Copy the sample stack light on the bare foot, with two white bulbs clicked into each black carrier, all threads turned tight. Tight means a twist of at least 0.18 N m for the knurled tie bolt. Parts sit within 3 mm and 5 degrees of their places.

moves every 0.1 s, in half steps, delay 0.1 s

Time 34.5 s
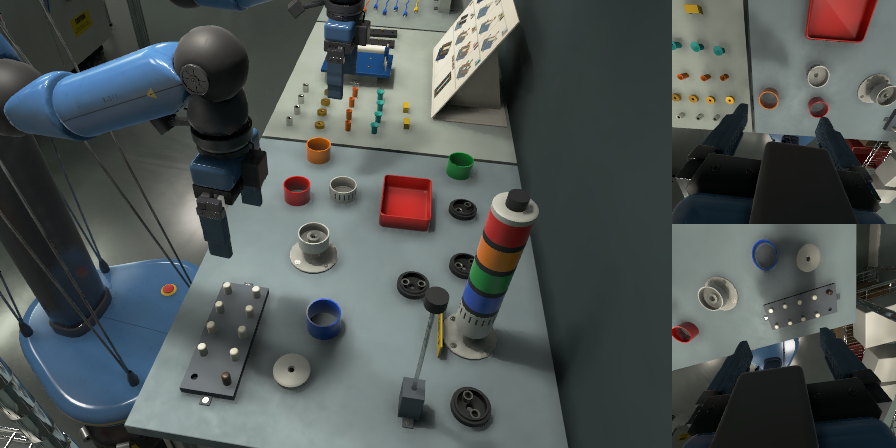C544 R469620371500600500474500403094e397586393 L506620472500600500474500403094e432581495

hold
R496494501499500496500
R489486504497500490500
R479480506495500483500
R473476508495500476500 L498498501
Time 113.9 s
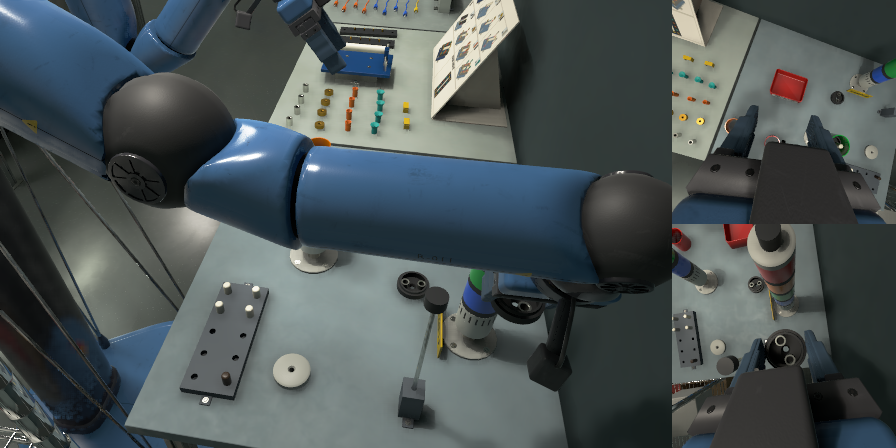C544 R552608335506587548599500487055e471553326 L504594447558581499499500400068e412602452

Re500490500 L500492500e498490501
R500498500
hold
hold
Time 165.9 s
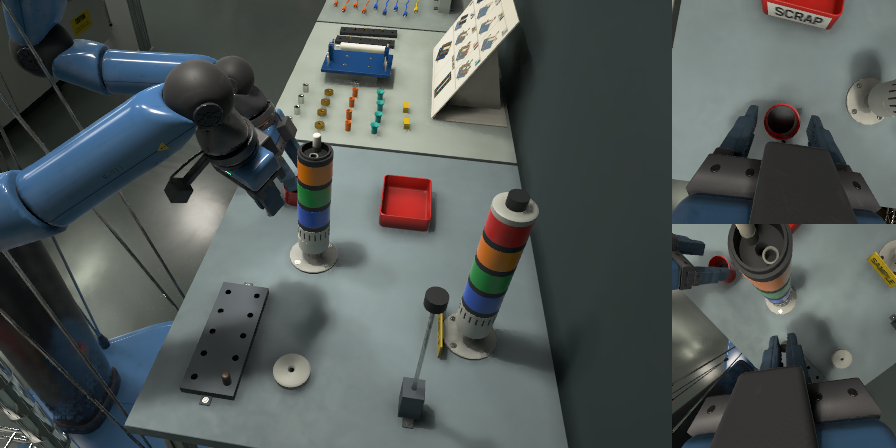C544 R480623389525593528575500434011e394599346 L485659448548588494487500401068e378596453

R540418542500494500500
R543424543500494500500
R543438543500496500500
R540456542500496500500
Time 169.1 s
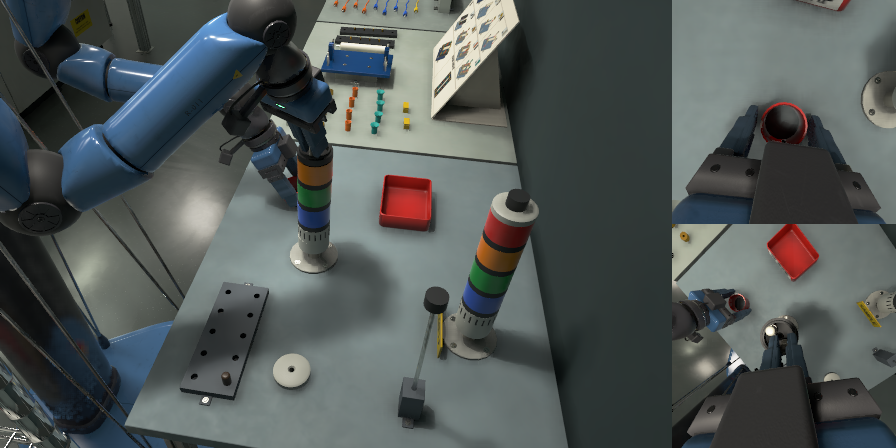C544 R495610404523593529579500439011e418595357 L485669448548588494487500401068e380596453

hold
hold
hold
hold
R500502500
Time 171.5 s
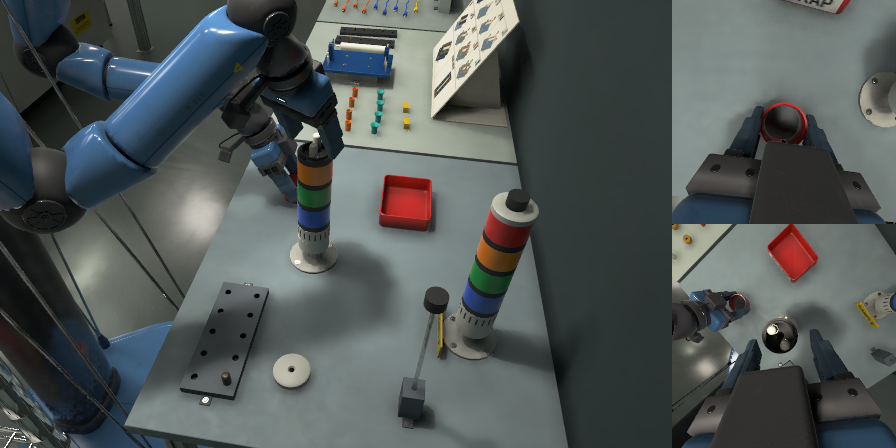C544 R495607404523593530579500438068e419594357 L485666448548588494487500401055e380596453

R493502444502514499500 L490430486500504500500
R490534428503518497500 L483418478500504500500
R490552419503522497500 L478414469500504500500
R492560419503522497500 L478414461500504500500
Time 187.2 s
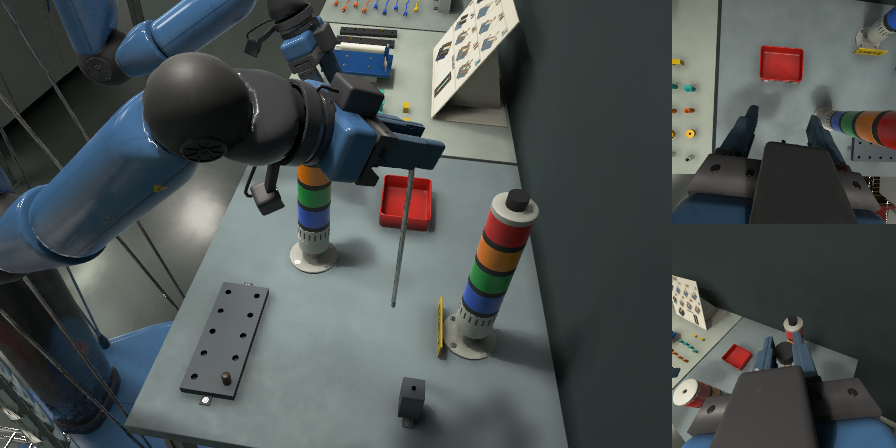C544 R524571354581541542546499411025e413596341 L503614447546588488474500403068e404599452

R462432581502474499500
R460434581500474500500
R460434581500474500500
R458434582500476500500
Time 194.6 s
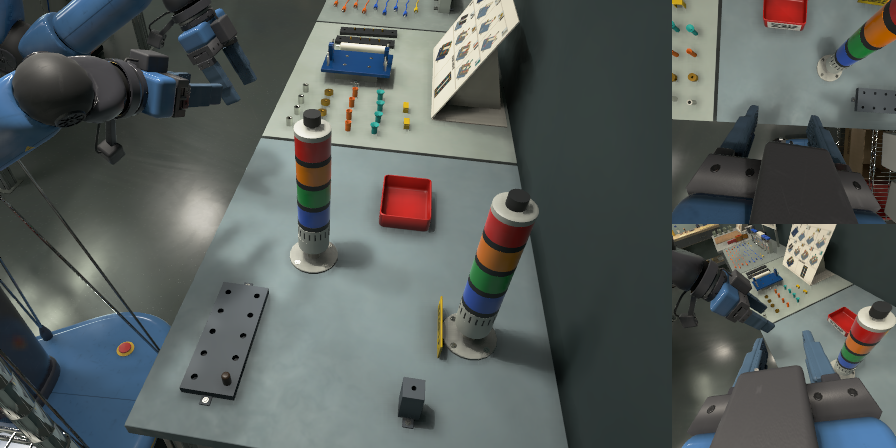C544 R454593416545541579587501450050e354599352 L461615453546588488474500403068e362599459

R498496507494496502490
R509500516489490505500
R522502523484484509500
R528504523478482511500
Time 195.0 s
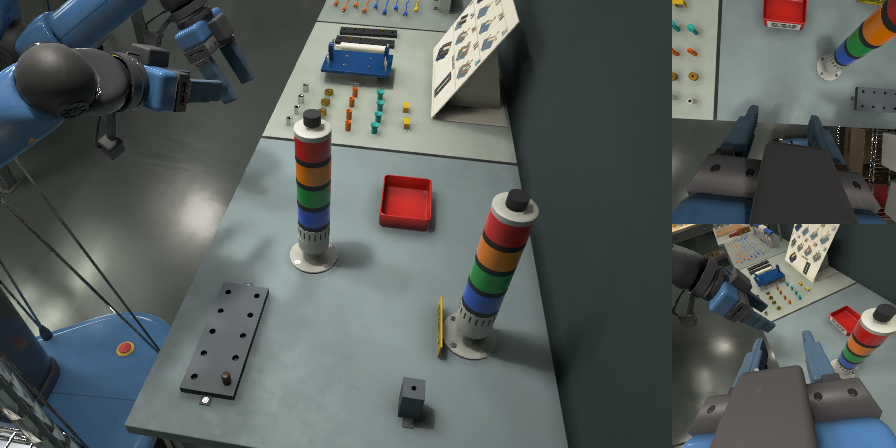C544 R453593417541545579588501453044e359599353 L459614453546588488474500403068e361599459

R530502522476480510500
R530498522474478510500
R529496520473478508500
R532498515473478506500
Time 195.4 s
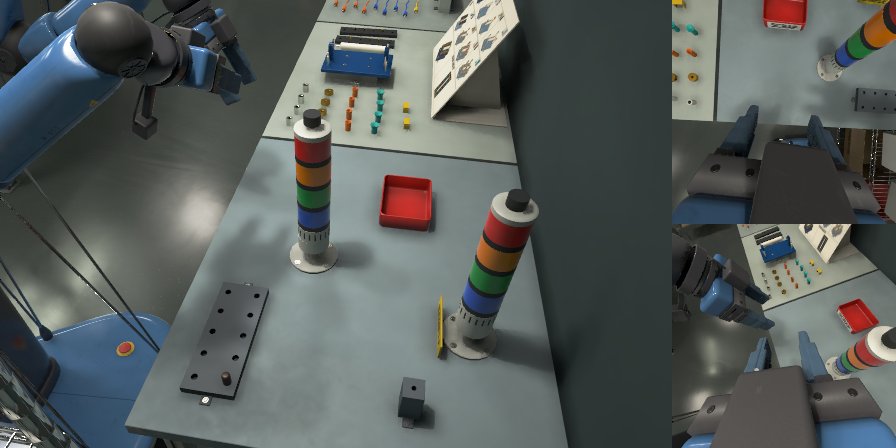C544 R460593423525561575595501468040e377594359 L460615453546588488474500403068e362599459

R535498510473478506500
R540498507471478507500
R542500500470478505500
R541498496471478503500
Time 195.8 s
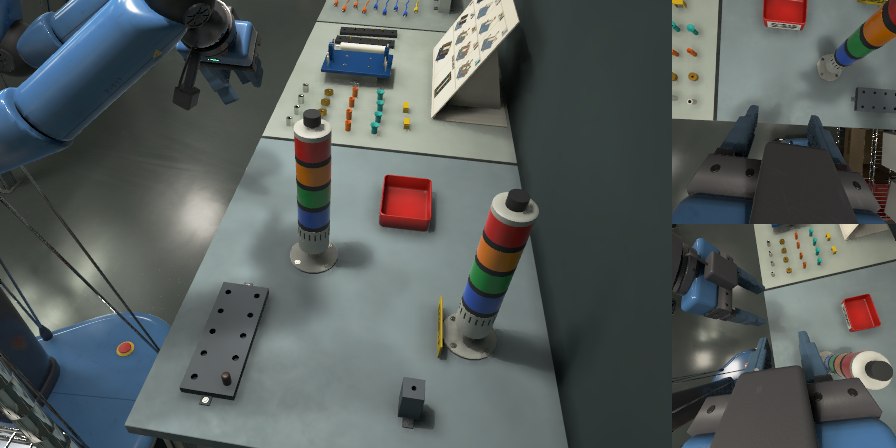C544 R468593425510577563599500484040e395585366 L460614453546588488474500403068e361599459

R539498490473478500500
R539496484473478500500
R540498479470478499500
R539498476472478496500
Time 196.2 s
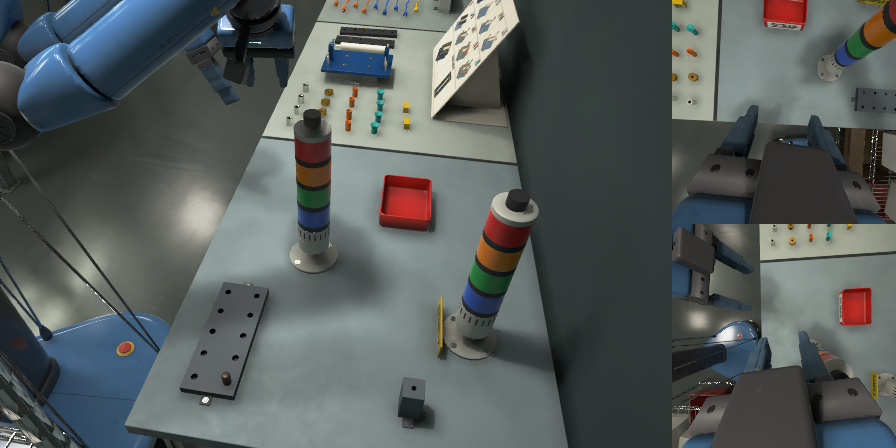C544 R477593423499589546600500502040e409574372 L460614453546588488474500403068e362599459

R537500470472478496500
R537500465471478494500
R535500464473478494500
R531500463473478494500
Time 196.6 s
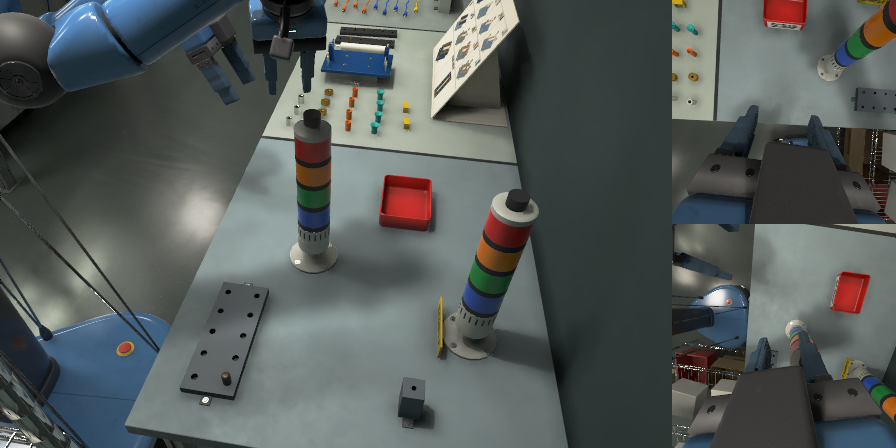C544 R486593417495597524598500519040e418563376 L460614453546588488474500403068e362599459

R527502465474480491500
R522504468479484492500
R515506474484488495500
R511506482488490495500
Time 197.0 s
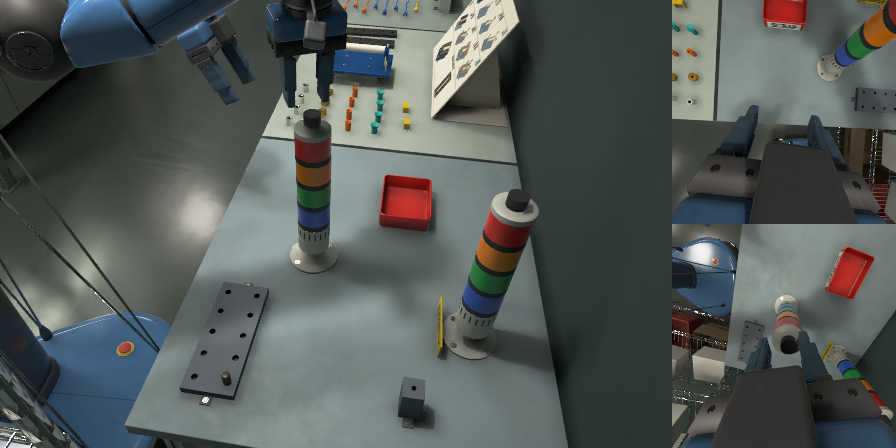C544 R492594409498600505594500534040e421557379 L460614453546588488474500403068e362599459

hold
R501502498
R500500500499500498500
hold
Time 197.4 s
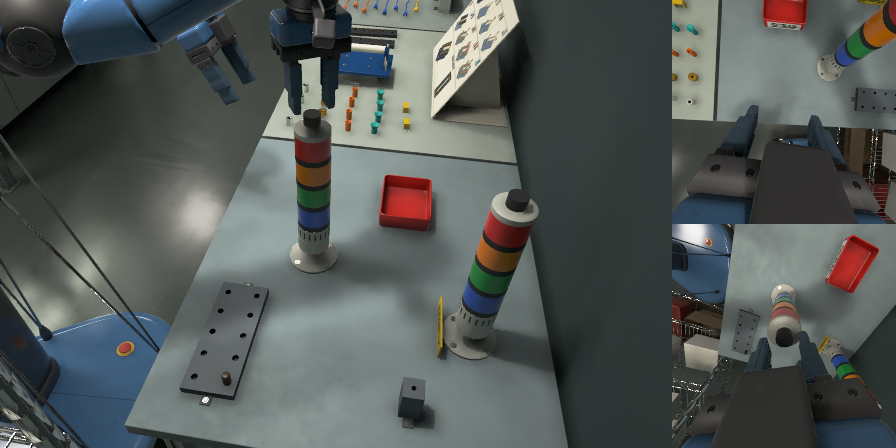C544 R494595407500600500592500538040e422557379 L460614453546588488474500403068e362599459

hold
R499518498
R499534498
R499532498
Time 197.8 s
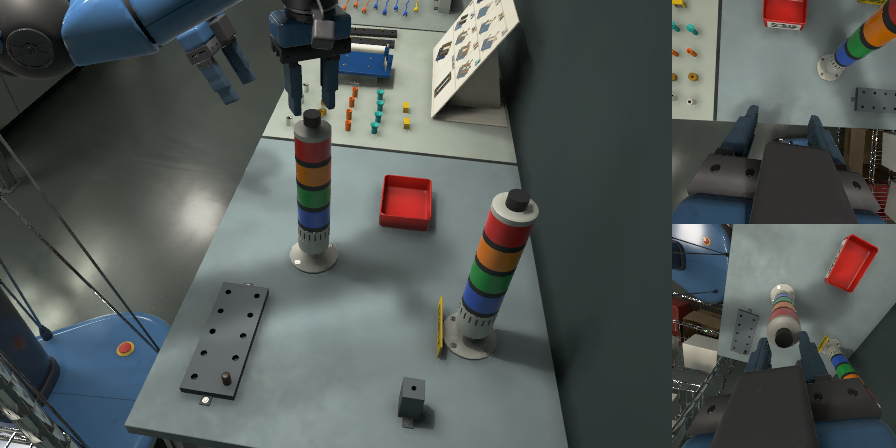C544 R494596407501600500592500539040e421558379 L460614453546588488474500403068e362599459

R500522500
R499514498
hold
hold
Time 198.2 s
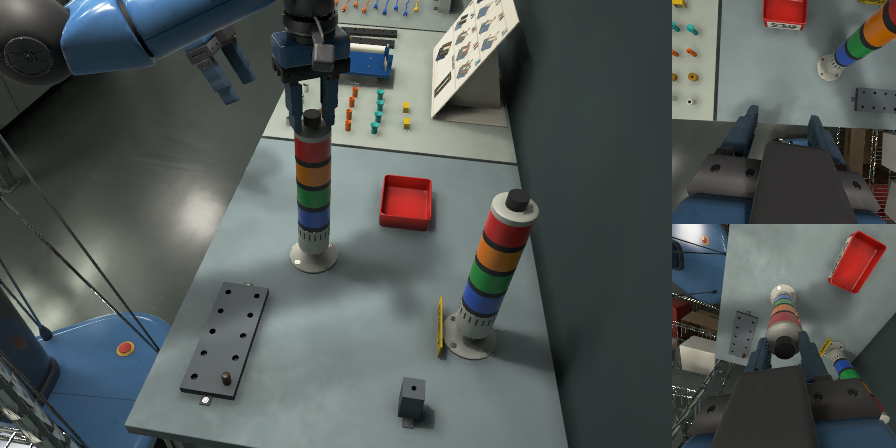C544 R494602406500600500592500538040e420559378 L460614453546588488474500403068e362599459

hold
R498498501500500500460
hold
hold
R500500500
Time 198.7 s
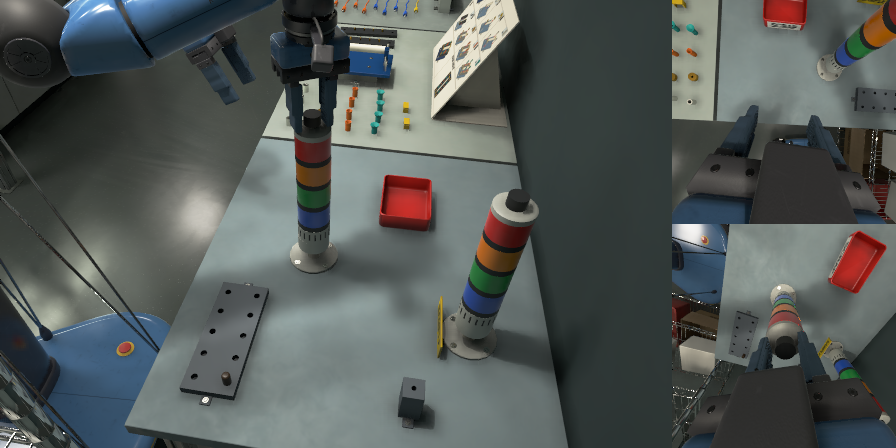C544 R493602406500600500592500538030e420559378 L460614453546588488474500403068e362599459

hold
hold
R498500501501524502500
R498500501501568502500
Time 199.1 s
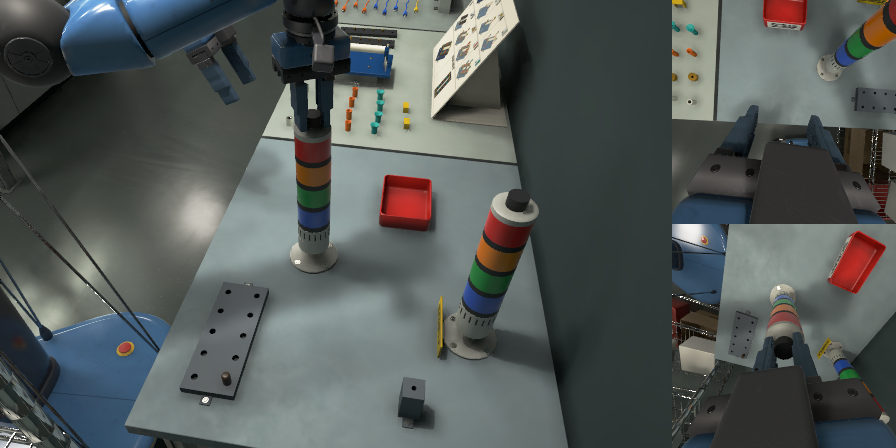C544 R494602406500600500593500536025e420559378 L460614453546588488474500403068e362599459

R498500501501598502500
R498500501501606502500
R498500501501606502500
R498500501501606502500
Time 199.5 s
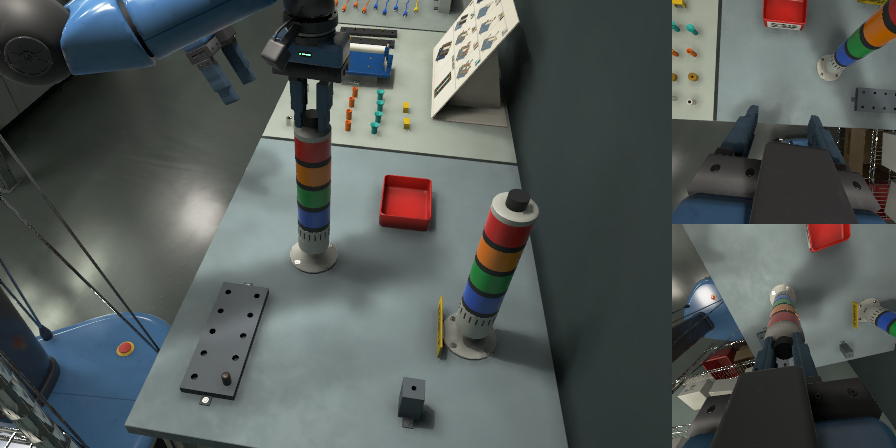C544 R494602406500600500594500465025e420559378 L460614453546588488474500403068e362599459

R498500501502608499500
R498500501502608499500
R498500501501606502500
R498500501502606501500
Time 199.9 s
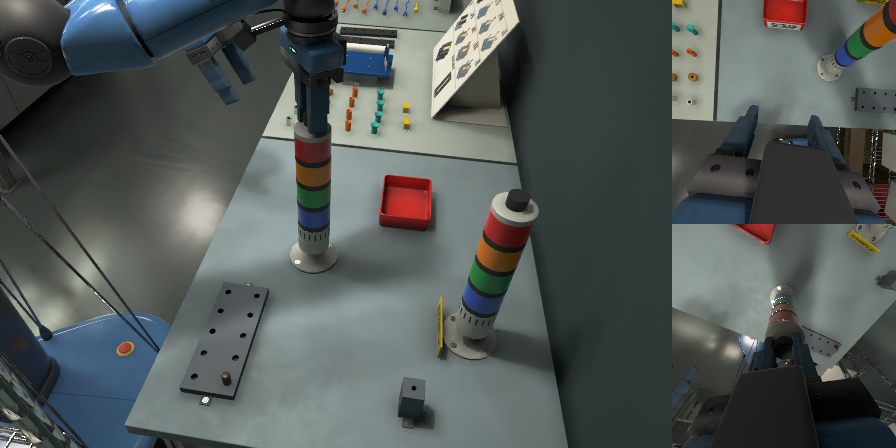C544 R494602406500600500538499407025e420559378 L460614453546588488474500403068e362599459

R498498501502608499500
R498498501500606500500
R498498501502606499500
R498498501502608499500
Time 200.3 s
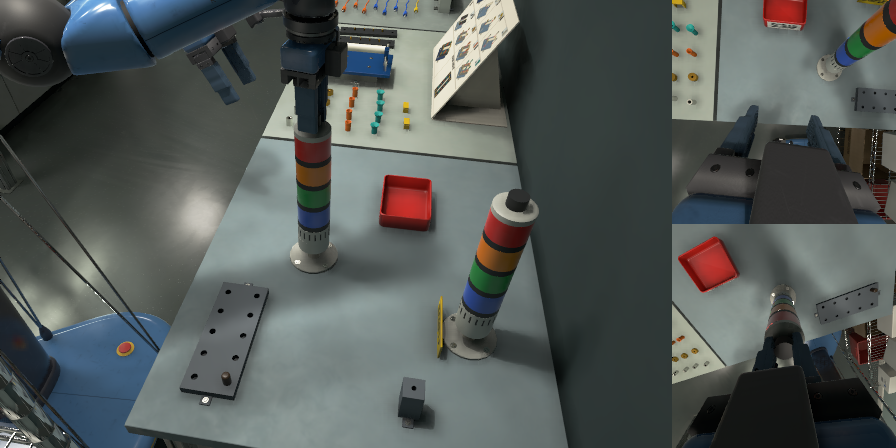C544 R494602406500600500458500409025e420559379 L460614453546588488474500403068e362599459

R498498501502608499500
R498498501502606499500
R498498501502606499500
R498498501502606499500
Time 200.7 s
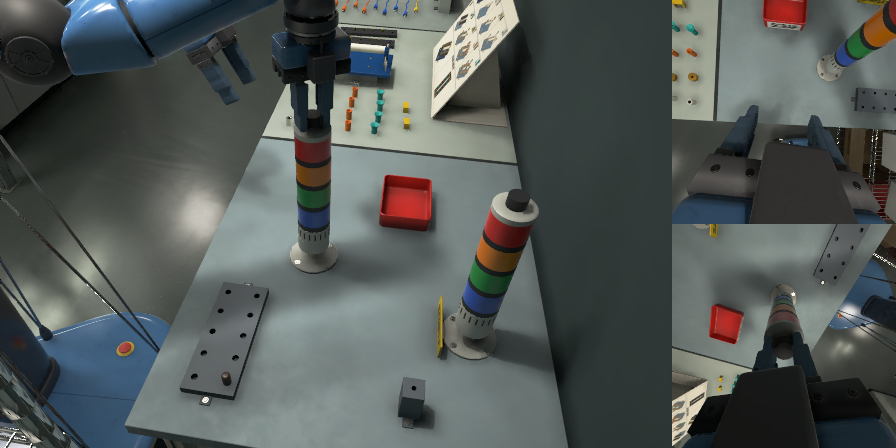C544 R494602406500600500405500469025e420559378 L460614453546588488474500403068e362599459

R498498501502606499500
R498498501500608500500
R498498501500608500500
R498498501502606499500
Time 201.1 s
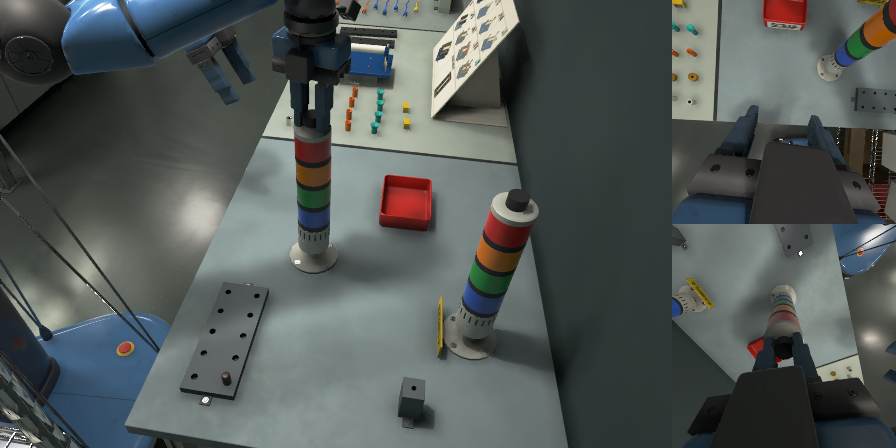C544 R494602406500600500413500549025e420559378 L460614453546588488474500403068e362599459

R498498501500582500500
R498498501500540500500
hold
hold
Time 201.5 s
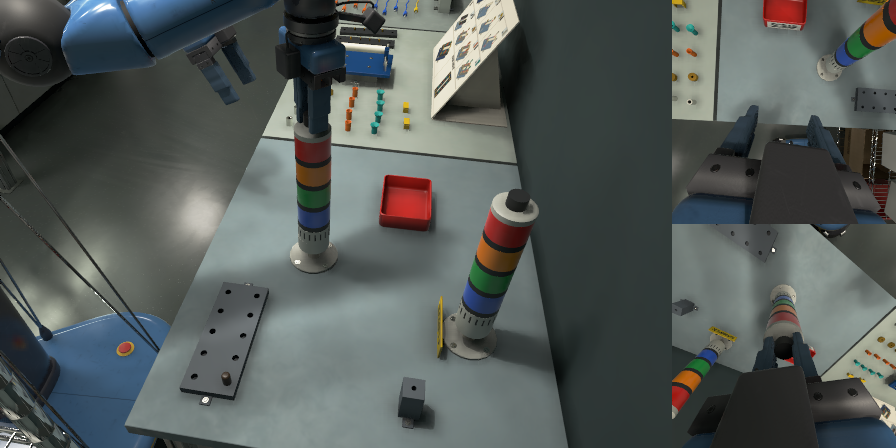C544 R494602406500600500446500584025e420559378 L460614453546588488474500403068e362599459

R498498501500498500512
hold
hold
hold
hold
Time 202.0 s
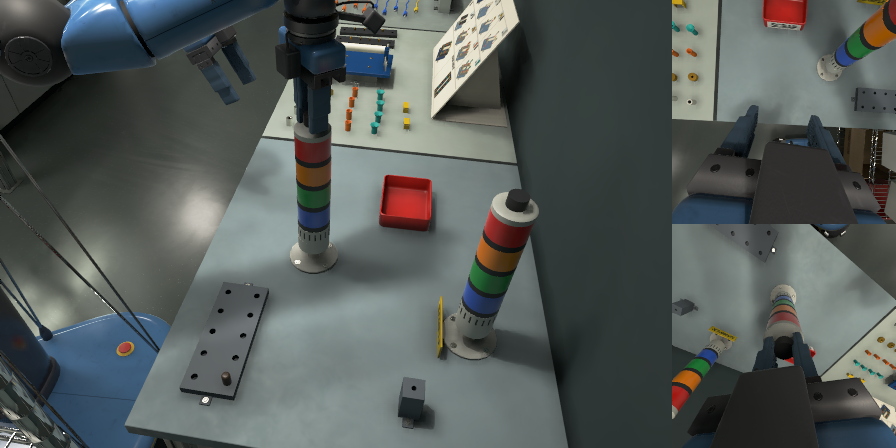C544 R494602406500600500445500584025e420559378 L460614453546588488474500403068e362599459

hold
R499500498500494500500
R501500498500458500500
R502500499500418500500
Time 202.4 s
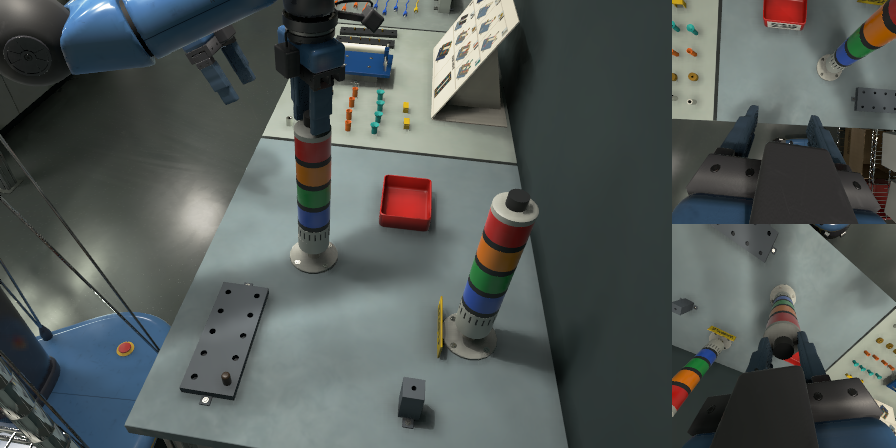C544 R493602407500600500444500583037e420559378 L460614453546588488474500403068e362599459

R500498500500402500500
R498498501500400500500
R498500501500398500500
R500500500500398500500
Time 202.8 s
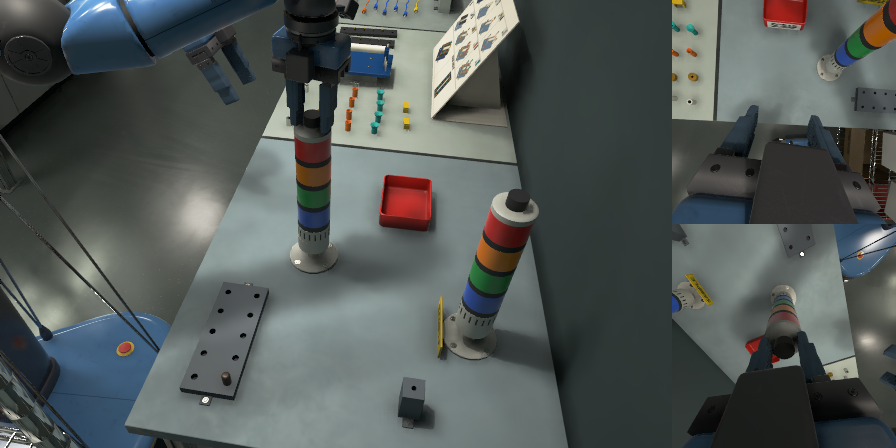C544 R494602406500600500404500528037e421559378 L460614453546588488474500403068e362599459

R500500500500398500500
R500498500502400499500
R500500500502400499500
R499500498500398500500
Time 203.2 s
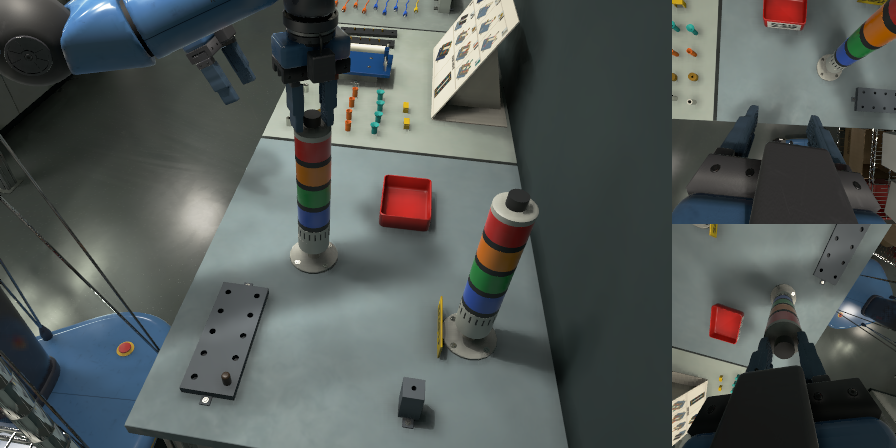C544 R494602407500600500412500452037e420559378 L460614453546588488474500403068e362599459

R499500498498398501500
R500498500500398500500
R499498502500400500500
R498500501500400500500
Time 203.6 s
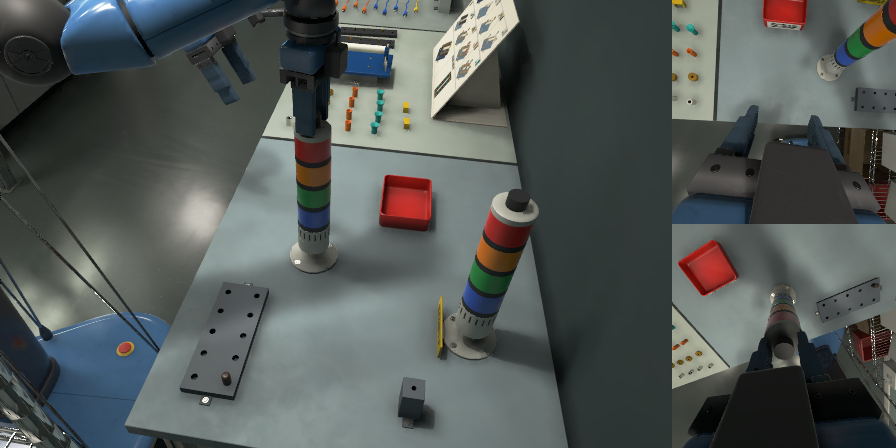C544 R494602406500600500472500404037e421559378 L460614453546588488474500403068e362599459

R500500500500398500500
R499500498500398500500
R499498498500398500500
R500498500500400500500
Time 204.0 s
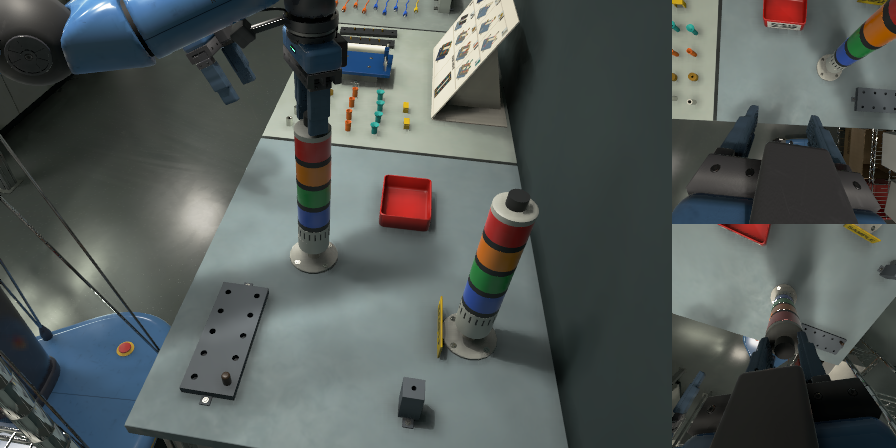C544 R494602406500600500548500412037e421559378 L460614453546588488474500403068e362599459

R500498500500400500500
R498500501500398500500
R500500500501398498500
R500500500502398499500
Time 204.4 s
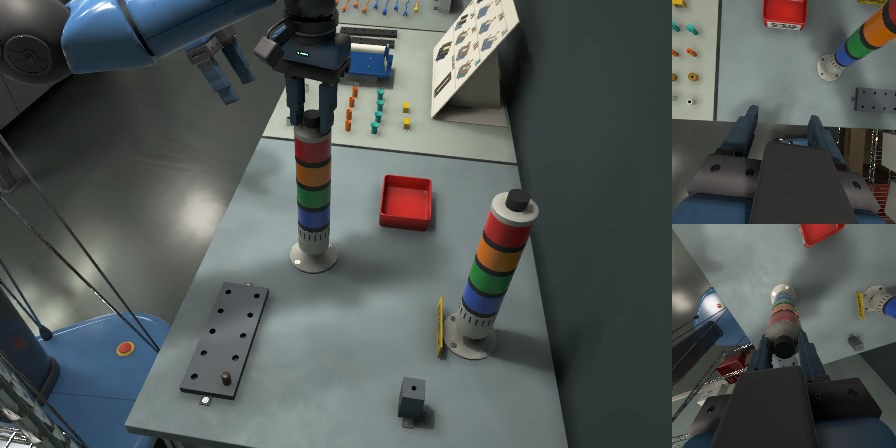C544 R494602406500600500596500472037e421559378 L460614453546588488474500403068e362599459

R500500500500400500500
R500498500499400498500
R498500501499398498500
R498500501500398500500
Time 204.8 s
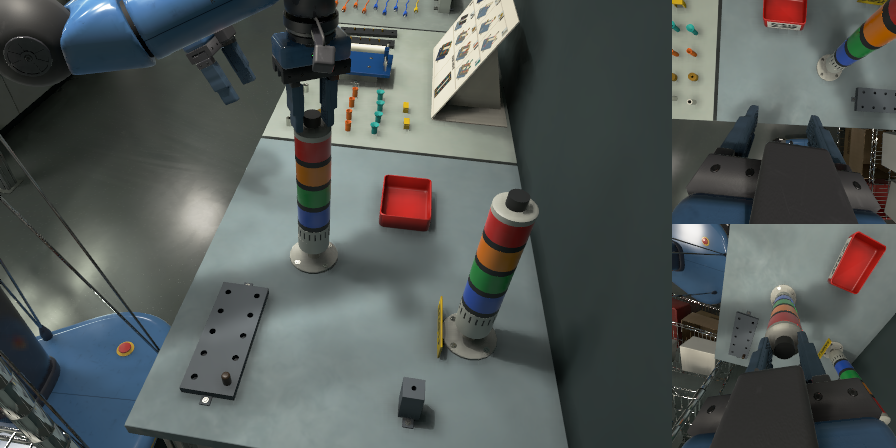C544 R494602406500600500588500547037e420559378 L460614453546588488474500403068e362599459

R500500500500400500500
R500498500500400500500
R500498500500398500500
R500498500499404498500
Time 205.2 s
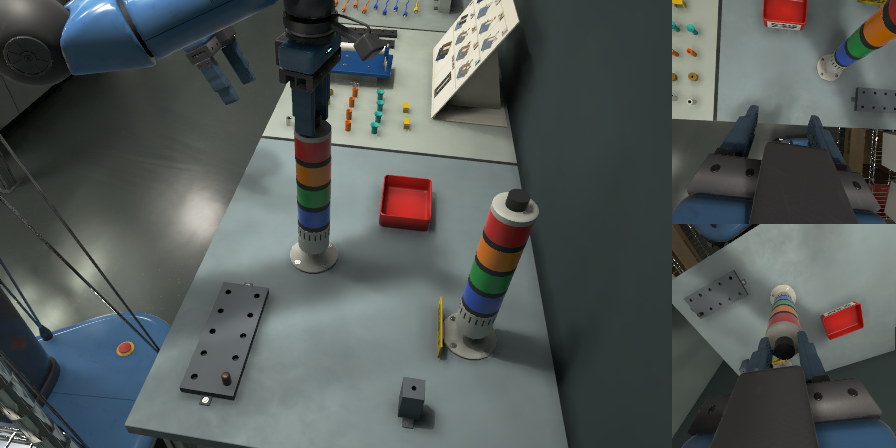C544 R494602406500600500529500596037e420559378 L460614453546588488474500403068e362599459

R499500498499442498500
R498500501500482500500
R500500500
R500500500500500500500
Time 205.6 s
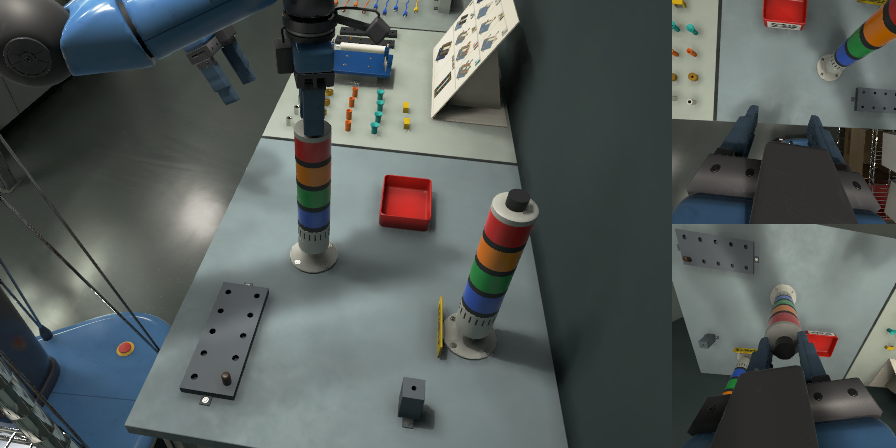C544 R494602406500600500484500599037e420559378 L460614453546588488474500403068e362599459

hold
R500498500500500500463
hold
hold
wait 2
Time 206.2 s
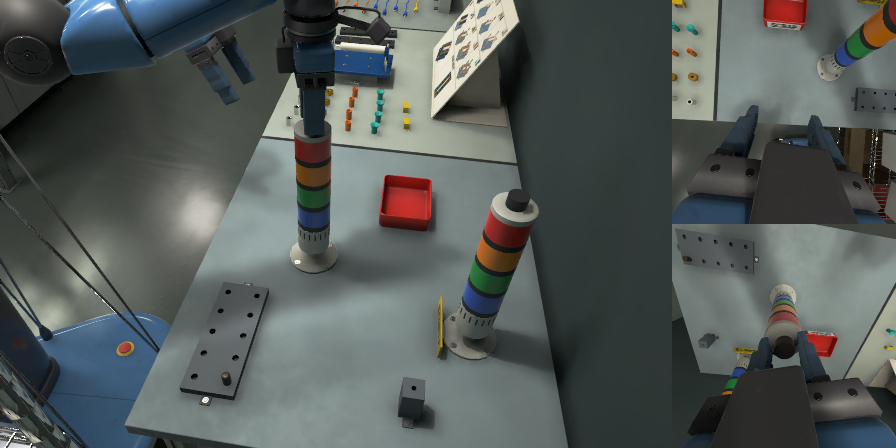C544 R494602406500600500484500599034e420559378 L460614453546588488474500403068e362599459

hold
R498500501500508500500
R498500501500544500500
R498500501500582500500
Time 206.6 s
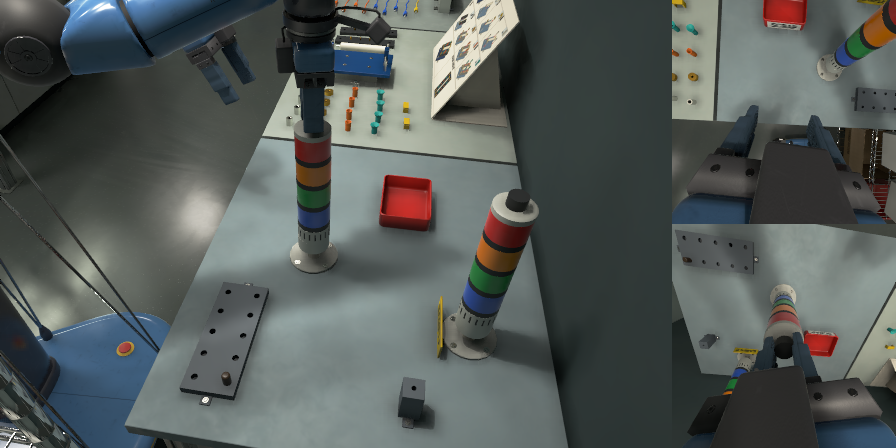C544 R494602406500600500486500599025e420559378 L460614453546588488474500403068e362599459

R500500500500598500500
R500500500500600500500
R500500500500600500500
R498500501500602500500
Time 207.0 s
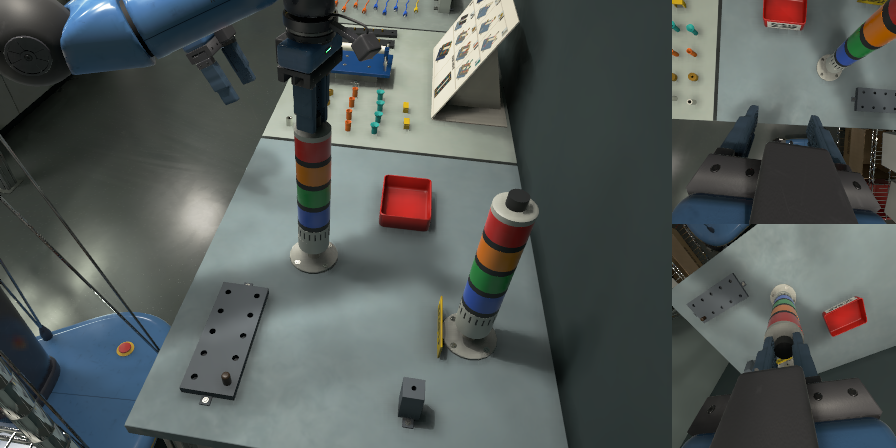C544 R494602406500600500553500585025e420559378 L460614453546588488474500403068e362599459

R498500501500602500500
R498500501500602500500
R498500501500602500500
R498500501500600500500
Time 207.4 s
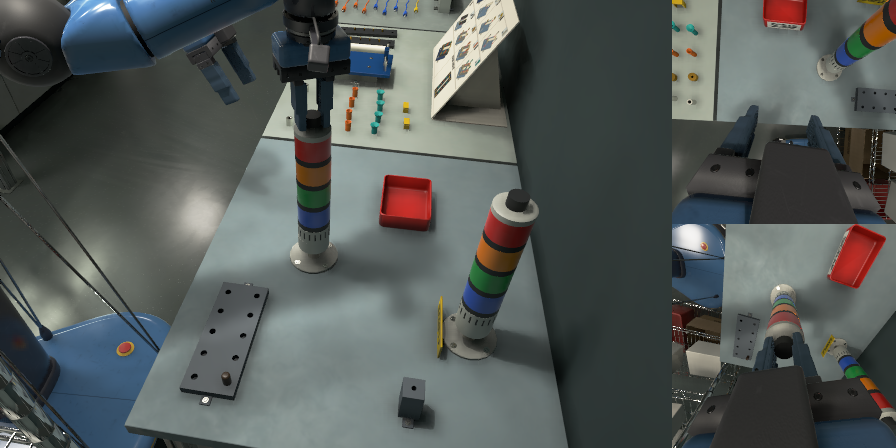C544 R494602406500600500597500523025e420559378 L460614453546588488474500403068e362599459

R498500501500600500500
R498500501500602500500
R498500501500602500500
R498500501500602500500
